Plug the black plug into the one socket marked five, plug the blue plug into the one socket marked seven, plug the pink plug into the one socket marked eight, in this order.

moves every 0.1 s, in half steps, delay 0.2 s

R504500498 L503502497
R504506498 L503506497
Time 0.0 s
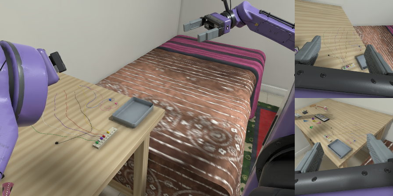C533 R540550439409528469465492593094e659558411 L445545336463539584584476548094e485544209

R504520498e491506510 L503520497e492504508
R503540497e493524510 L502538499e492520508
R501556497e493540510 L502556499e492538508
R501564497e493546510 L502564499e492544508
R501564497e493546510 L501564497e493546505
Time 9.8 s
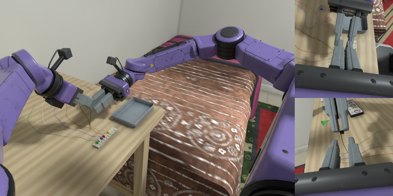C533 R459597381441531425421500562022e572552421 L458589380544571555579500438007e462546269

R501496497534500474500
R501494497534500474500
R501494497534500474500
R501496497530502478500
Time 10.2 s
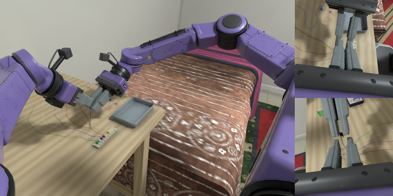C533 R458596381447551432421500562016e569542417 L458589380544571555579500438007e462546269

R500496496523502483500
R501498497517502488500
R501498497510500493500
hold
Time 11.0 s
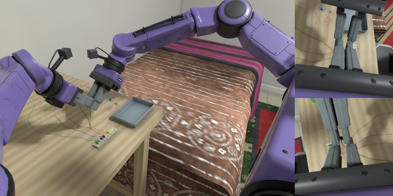C533 R458595380455570444422500562016e564530407 L458589380544571555579500438007e462546269

hold
hold
R502500499500500500497
hold
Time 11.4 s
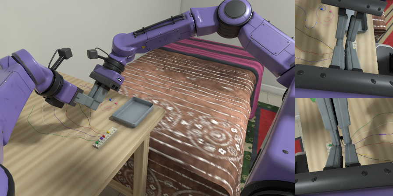C533 R458595380456570444422500562011e564529407 L458589380544571555579500438007e462546269

R501500497500500500497
Re492516501
hold
L504502498
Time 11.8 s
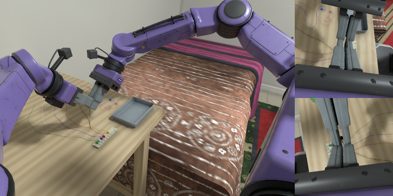C533 R458595380456570444421500562007e564530407 L458589380543571555579500438007e462546269

hold
hold
L504502498500500500513
hold
hold
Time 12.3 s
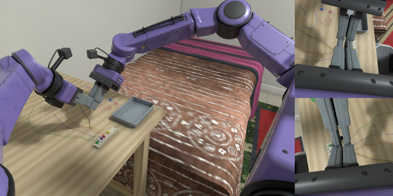C533 R458595380456570444421500562007e564530407 L458589380543571555579500438007e462546269

hold
R504502498498500501500 L501500497504500498506
R504502498493500505500 L500498496507500495500
R503502497485500511500 L499496494515500489500
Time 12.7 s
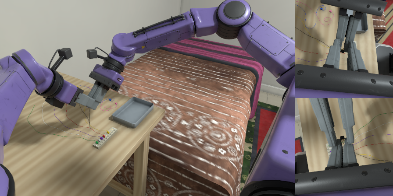C533 R458595380456570444422500562007e564530407 L458589380543571555579500438020e462546269

R502504495478500519500 L497494493522500481500
R501504493469500525500 L493492490531500475500
R499504494465500529500 L493490490536500473500
R499504494461500530500 L495490489540500471500
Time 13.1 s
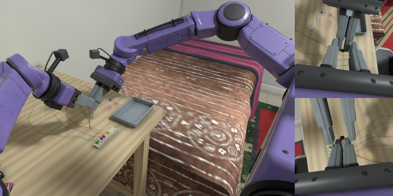C533 R458595380452564440421500562007e565533410 L458589380547565560579500438026e462549267

R499504494461500530500 L499492492541500469500
R500502496461500530500 L499494494541500469500
R500502496459500531500 L500494496541500469500
R500502496459500531500 L500496496541500469500
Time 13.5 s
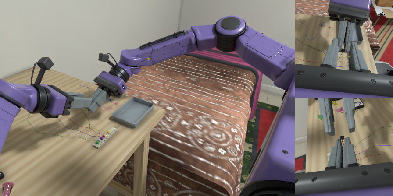C533 R457596379444542429421500562007e569545418 L457587379556543571579500438026e461558261

R499502494461500530500 L500496496539500470500e508574508
R500500496466500526500 L500498496534500474500
R500500496474500520500 L501498497526500480500e511564515
R501500497482500514500 L503498497518500486500
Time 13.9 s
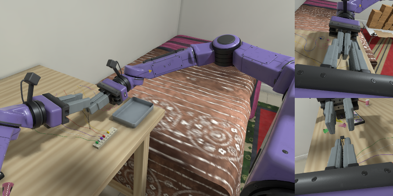C533 R457596378439516422421500562007e571561422 L456586378561516577578500438026e461569259

R503500497
hold
hold
hold
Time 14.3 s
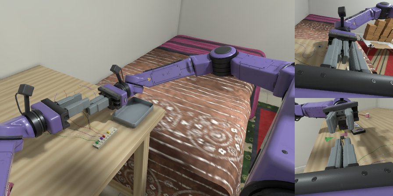C533 R456596378438501421421500562007e571569421 L456586378562501578579500438026e463577260

hold
hold
R503500497
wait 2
R503500497 L504502498501500502489
L504504500
L507508501e504516514
L507512501e505520515
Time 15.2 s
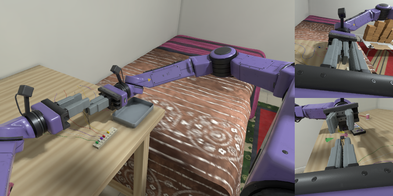C533 R456596378438500421421500562007e571569421 L456586378562500578578500438026e463577260

L507512501
L505510502
L505510502
hold
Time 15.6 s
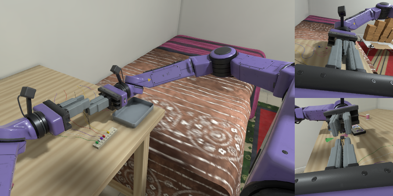C533 R456596378438500421421500562007e571569421 L457587378562500578578500438015e463580260

hold
hold
L504502498500498500485
hold
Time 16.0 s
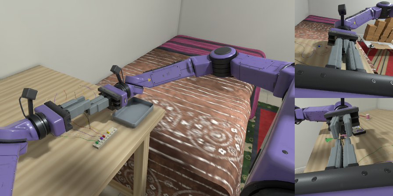C533 R456596378438500421421500562007e571569421 L457588379562501578578500438015e463580260

hold
L502500499500500500500
hold
hold
hold
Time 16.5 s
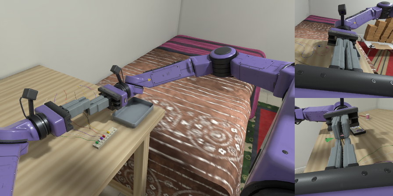C533 R456596378438500421421500562007e571569421 L457588379561500579579500439007e463580260

R504500498500500500513
hold
R504500498
hold
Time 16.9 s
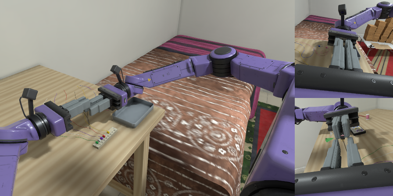C533 R456596378438500421421500562020e571569421 L457588379562500579579500438007e463580260

R504502500500500500530
R506502504
R513504510 L502500495
R523506516500502500500 L501500493
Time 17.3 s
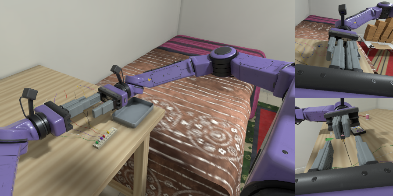C533 R456596378438500421421500562050e572569421 L457588379562500579579500438007e463580260

R533506520502504499500 L500502491497500503500
R544504520504506498500 L505506491492498506500
R552502519505510496500 L509514491483496512500
R561502515505512496500 L517524495477494517500
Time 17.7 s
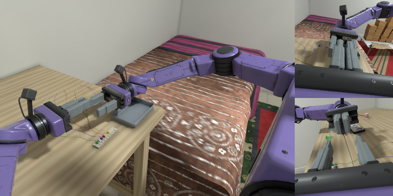C533 R460597381437500422422500563050e574569423 L457588378562501579579500438007e463580260

R565500513506514493500 L524532496470494520500
R567498512506514493500e570486526 L530540500465494524500
R566498510506514493500 L533544501463492525500
R566498510507514495500 L533546501461492526500
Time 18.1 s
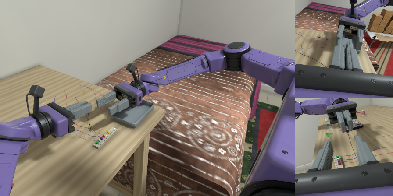C533 R469597383432504427427501568050e585566428 L459592378558517579581499441007e463577257

R566498510507514495500 L533546501461492526500
R566498510506514493500 L533544501461492526500
R566498510506514493500 L530544500462492528500
R566498510506514493500 L530544500462492528500
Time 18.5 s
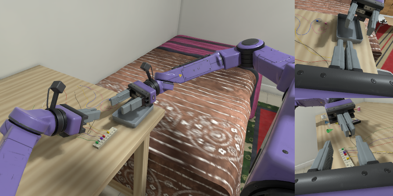C533 R479596385426509433433501574050e599564431 L464600378551542575583499444007e462570255

R564498511507512495500 L528544499463492525500
R559498509507512495500 L525542498468492523500
R547498508505510496500 L521538497473494518500
R535500504503508497500 L516534497482496513500
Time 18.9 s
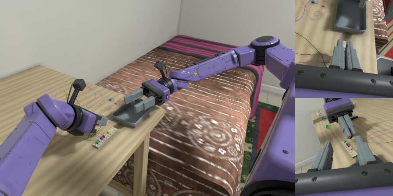C533 R490596387421514440439500580050e611561432 L469607378540563566586500448007e461562258

R523502503 L510528498488498507500
L505524498
L504516498
L504510498
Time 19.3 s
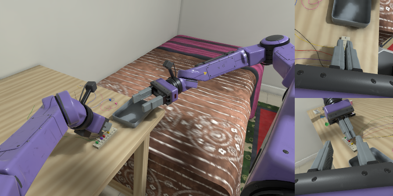C533 R495595388419517444443500582050e619559432 L471612378534573560587501450007e461557261

hold
hold
hold
hold
hold
